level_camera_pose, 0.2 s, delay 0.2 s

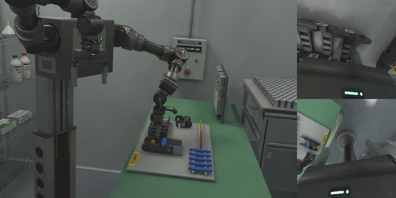R -204 278 1242, 0 100 0, -81 0 -58, 110. L 91 660 1743, 0 100 0, -12 0 -99, 27. Base. Camera 687, 2 26 97, 100 -6 0
R449570560500600500419500442110 L523665686500600500488500401027 B500500500

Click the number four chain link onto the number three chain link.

L523665686500600500488500401040
